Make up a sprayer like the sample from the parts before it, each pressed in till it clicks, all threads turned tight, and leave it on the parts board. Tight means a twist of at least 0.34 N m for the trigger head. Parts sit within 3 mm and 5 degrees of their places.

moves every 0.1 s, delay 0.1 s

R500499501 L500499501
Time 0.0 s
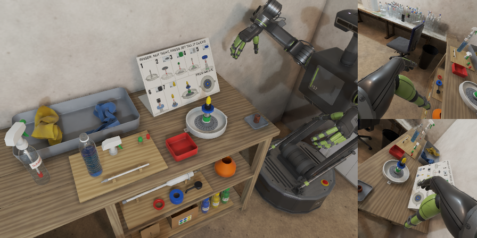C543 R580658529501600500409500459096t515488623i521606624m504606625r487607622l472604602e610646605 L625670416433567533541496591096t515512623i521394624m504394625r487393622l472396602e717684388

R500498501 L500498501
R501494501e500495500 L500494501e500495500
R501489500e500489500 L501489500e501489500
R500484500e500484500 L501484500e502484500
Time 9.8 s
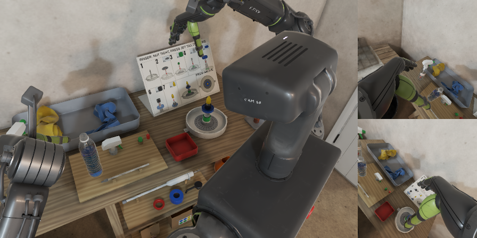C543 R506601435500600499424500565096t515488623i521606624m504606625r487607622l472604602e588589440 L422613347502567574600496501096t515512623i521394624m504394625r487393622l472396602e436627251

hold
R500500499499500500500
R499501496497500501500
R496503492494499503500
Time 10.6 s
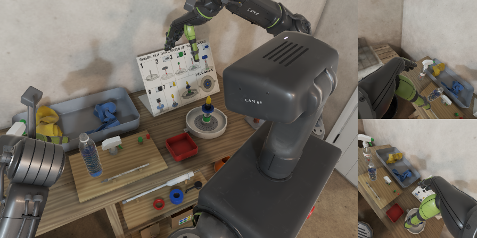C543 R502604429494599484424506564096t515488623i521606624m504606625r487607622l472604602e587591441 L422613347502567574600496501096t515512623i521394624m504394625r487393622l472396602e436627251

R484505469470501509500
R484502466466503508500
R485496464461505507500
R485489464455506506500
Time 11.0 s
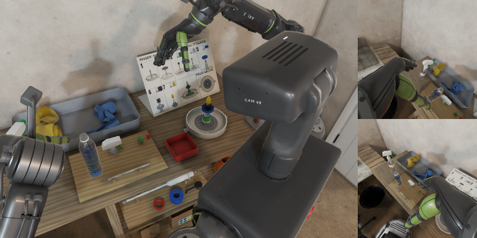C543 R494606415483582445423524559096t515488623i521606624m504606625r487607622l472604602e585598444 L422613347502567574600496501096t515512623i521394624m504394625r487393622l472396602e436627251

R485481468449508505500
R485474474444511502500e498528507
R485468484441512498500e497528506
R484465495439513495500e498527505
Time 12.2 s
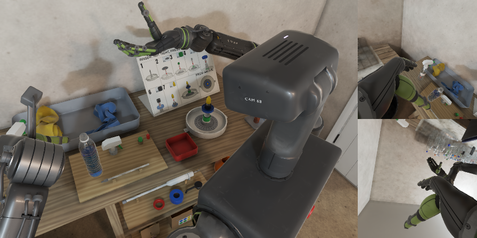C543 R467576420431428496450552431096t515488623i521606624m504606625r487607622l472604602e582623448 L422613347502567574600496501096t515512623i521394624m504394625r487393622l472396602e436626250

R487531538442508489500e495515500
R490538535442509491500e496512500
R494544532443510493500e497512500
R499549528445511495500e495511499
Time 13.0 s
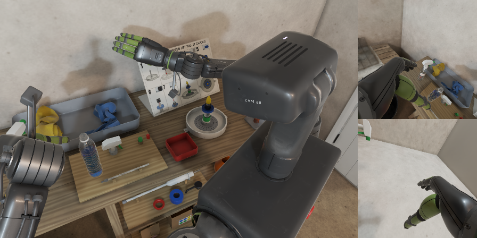C543 R460616451435525572430444457096t515488623i521606624m504606625r487607622l472604602e579634448 L422613347502567574600496501096t515512623i521394624m504394625r487393622l472396602e436627251

R515550507461517499500e496510498
R517547504465518500500e496510498
R518543502469519500500e497508499
R519539500473518499500e498507499
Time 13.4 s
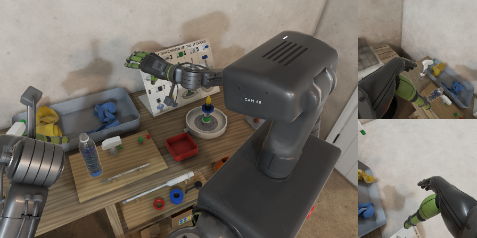C543 R467640454453566559425435513096t515488623i521606624m504606625r487607622l472604602e578638447 L422613347502567574600496501096t515512623i521394624m504394625r487393622l472396602e436626251

R518533498477517499500e497506499
R517529497481516499500e497506499
R516525497485514499500e497505499
R515520497488512499500e498504499
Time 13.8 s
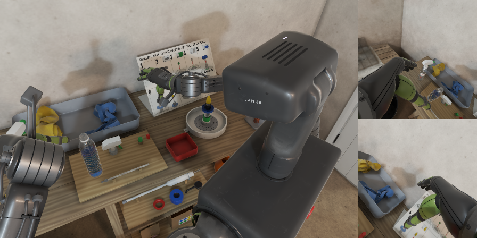C543 R475657453467585542433448553096t515488623i521606624m504606625r487607622l472604602e578641447 L422613347502567574600496501096t515512623i521394624m504394625r487393622l472396602e436627251

R513515497490510500500e499504499
R510511498493508500500e498503499
R507507499495506499500
R504503499
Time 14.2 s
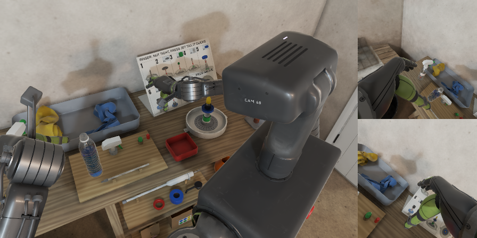C543 R480664452474591533442458570096t515488623i521606624m504606625r487607622l472604602e578643446 L422613347502567574600496501096t515512623i521394624m504394625r487393622l472396602e436627251

hold
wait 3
R502499500
R502498500
hold
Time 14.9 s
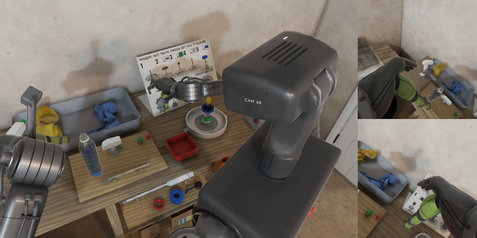C543 R481665451475592532444460572096t515488623i521606624m504606625r487607622l472604602e577643446 L422613347502567574600496501096t515512623i521394624m504394625r487393622l472396602e436627251

hold
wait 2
Ri499500500m500487500r500495501
Ri496500500m500461491r500472499l501485506
Ri495500500m501443468r501440477l505454502
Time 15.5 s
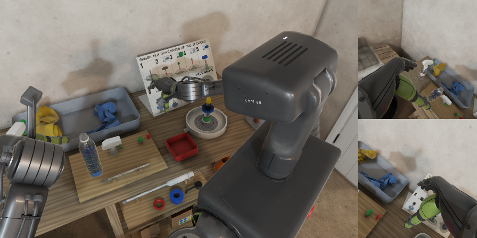C543 R481665451475592532444460572096t515488623i521606624m504599625r488604622l472604602e577643446 L422613347502567574600496501096t515512623i521394624m504394625r487393622l472396602e436627251

Ri495500500m502453454r502441452l507437478
Rm502477460r505466447l506453454
Rr502492467l504481457
Rm501499493r500500489l500499478
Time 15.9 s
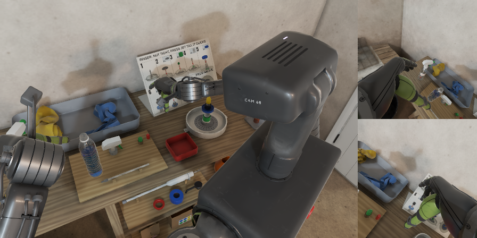C543 R481665451475592532444460572072t515488623i515605624m506544578r490540572l478538573e577643446 L422613347502567574600496501096t515512623i521394624m504394625r487393622l472396602e436627251

Rm500500498r500500498l501500496
Rr500500499l501500498
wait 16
Rt500509502i500485502 L502502505499502501500t500491501i500509501m500509500r500510500l500507504
Rt500512501i500483498 L504507513497505502500t500489501i500512501m500512500r500512500l500509505
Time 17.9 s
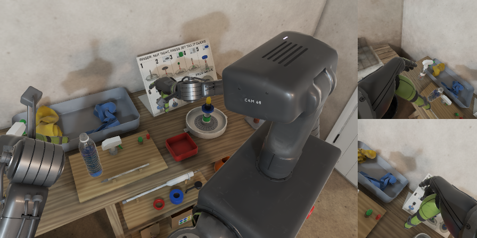C543 R481665451475592532444460572072t515488623i515605624m506544575r490540566l479539560e577643446 L422613347502567574600496501096t515512623i521394624m504394625r487393622l472396602e436627251

Rt500512501i500485496 L505515525493510504500t500487501i500514501m500512500r500512500l501509504
Rt500510498i501488485 L507521536491514507500t500488500i500511500m500512500r500512500l501510504
Rt500510492i501489485 L508527545489517508500t500488500i500511500m500512500r500512500l500508503
Rt500512485i501490489 L509531550488519509500t500496500i500501500m500501500r500506500l500505502
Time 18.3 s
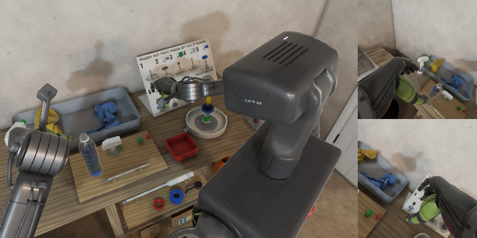C543 R481665451476592532444460572047t515502624i515584619m506544575r490540566l479539560e577643446 L424619356508573568599501488074t515498625i521410626m504408625r488408622l473407607e432629259

Rt500510485i501490496 L510532551487519509500t500485500i500507500m500504500r500505500l500505500
Rt501511489i501490499 L510532551487519509500t500496500i500502500m500502500l500504500
Rt501511495i501494500 L510532550488519509500t501484498i500510499m500507499
Rt501510498i500496500 L509534550488519509500t500500499i500502500m500501500e500505544
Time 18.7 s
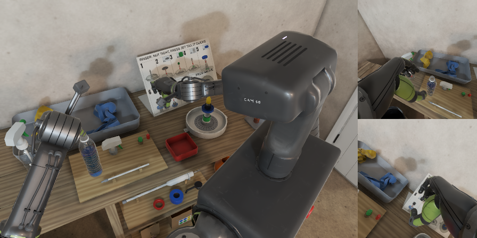C543 R481665452476592532444460572026t516516608i517571608m506544575r490540566l479539560e577643446 L427634378515586549591508459054t515485625i521418626m504415625r488416622l473415609e428634279

Rt500503499i500498500 L508534549488518508500t500505500i500499500m500501500
L508534549489518508500
Rt500501500 L508535549489517508500m500501500
Rt501503500 L507536548490517508500
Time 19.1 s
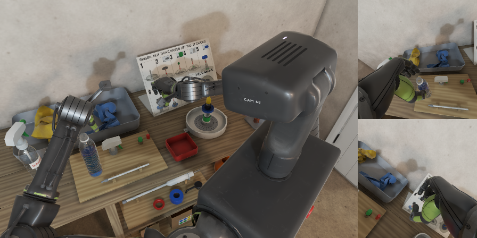C543 R481665452476592532444460572016t517524606i517567608m506544574r490540566l479539560e577643446 L430649399515595528575508434054t515487624i521419626m504417625r488417622l472415609e429636299

Rt501500500i500499499l500500499 L505538545491516508500
Rt501503499i501496498m500500498r500500498l500501498 L503541542492514507500
Rt500502500i500500499m500499500r500500499l500500499 L502543537493511506500
Ri500501500m500500501 L501544530494509505500e519508532
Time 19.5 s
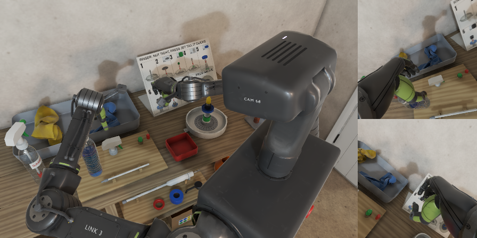C543 R481665452475592532444460572014t517525606i517566607m506544574r490540566l479539559e577643446 L432667418509599510556503417056t515488624i521418626m504418625r488417622l472415609e435638318

Rm500500501r500500501l500500501 L500539521497506503500
Ri500501501 L499532513499503502500
L499522506500501501500
L500513501
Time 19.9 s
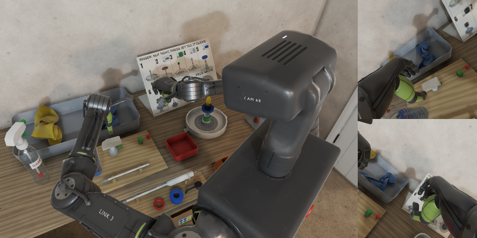C543 R482665452475592532444460572012t517528606i518567607m506543574r490540566l479539560e577643446 L432684429505600502547500412056t515488624i521418626m504418625r488417622l472415609e442642329

L500505499
L500501498500500500500
hold
hold
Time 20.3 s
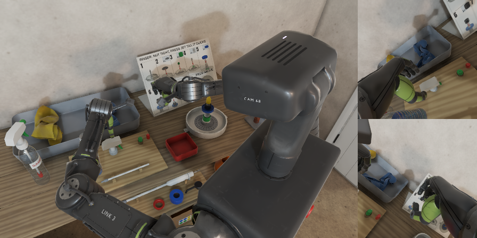C543 R482665452475592532444460572012t517528606i518567608m506544574r490540566l479539560e577643446 L432688429504600502547500412056t515488624i521418626m504418625r488417622l472415609e443644329

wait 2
L501498498
R500499497 L501497497
L500498497
hold
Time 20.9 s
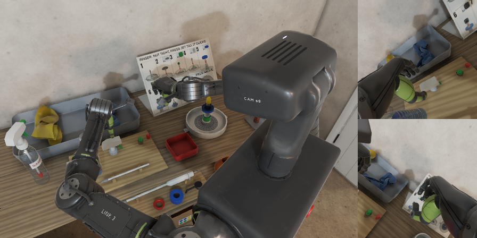C543 R482665452475592532444460572012t517528606i518567608m506544574r490540566l479539560e577643446 L432687429505600502547500412056t515488624i521418626m504418625r488417622l472415609e442644329

hold
hold
R500498498 L501507501
L502517503t500495500i500505500m500505500r500505500l500504500
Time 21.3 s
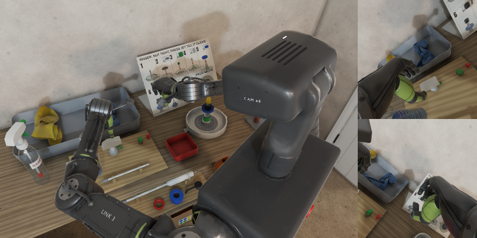C543 R482665451475592532444460572012t517528606i518567608m506544574r490540566l479539560e577643446 L432688429505600502547500412056t515488624i521418626m504418625r488417622l472415609e442644329

L503528504
L502533505t500499500i500501500m500501500l500504500
L503532503t500492499i500503499m500502499
L502525500t499500500i500501500m500501500r500501500
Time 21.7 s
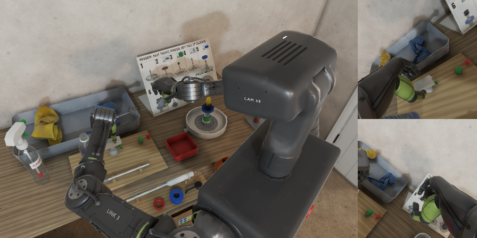C543 R481665451475592532444460572012t517528606i518567608m506544574r490540566l479539560e577643446 L433700432505600502547499412049t515485624i521422626m504421625r488422622l472420609e446649332

L501516498t500493500i500505500m500503500
L501509498t500502500i500500501m500501500
Li500499500
Lt500503500i500498500
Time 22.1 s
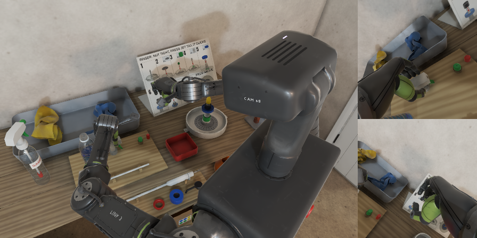C543 R481665451475592532444460572012t517528606i518567608m506544574r490540566l479539560e577643446 L434707432505600502547500412042t515481624i521425626m504423625r488423622l472420609e448653332

R500499499 Lt500496500i500506499m500504500r500505500l500504500
L500498499500501500500i500505500
Li500505500m500504500r500505500l500504500
Lt500496500i500504500m500504500r500505500l500504500
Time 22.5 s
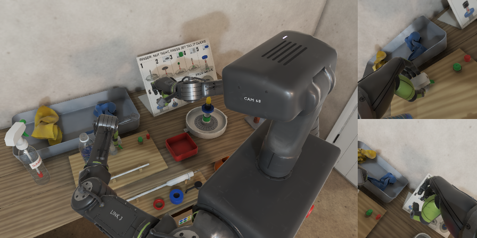C543 R481665451475592532444460572012t517528606i518567608m506544574r490540566l479539560e577643446 L433707432505600502546500411037t515479624i521428625m504427625r488427622l472424609e448653332

Li500505500m500504500r500505500l500505500
L500499498t500497500i500505500m500504500r500505500
Lt500497500i500505500m500504500r500505500l500505500
Lt500496500i500505500m500504500r500505500l500505500
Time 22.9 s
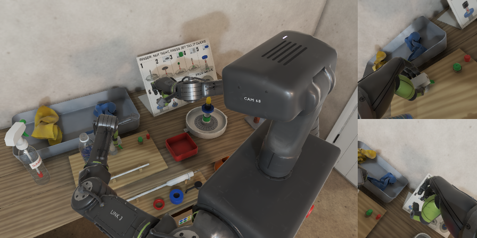C543 R481665451475592532444460572012t517528606i518567608m506544574r490540566l479539560e577643446 L433707432505600502546500411028t515476624i521433625m504431625r488433622l472429609e448653332

Lt500501500i500501500m500504500r500505500l500505500
Lm500504501r500501500l501506500
Li500499500m500504501l501506500
Lt500499500i500501500m500499500r500501499
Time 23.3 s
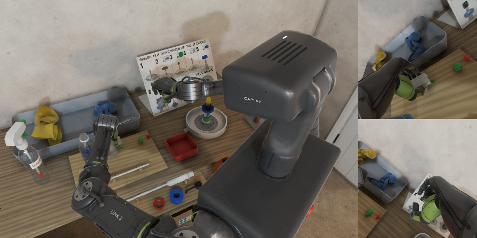C543 R481665451475592532444460572012t517528606i518567608m506544574r490540566l479539560e577643446 L433707432505600502546500411027t515477624i521435626m504436626r488436622l472436609e448653332

Lt501486497i500507498m500502498r500502499
Lt502473492i499514496m500505497r500503499
Lt503466487i499518493m500509496r500504499
L501496498
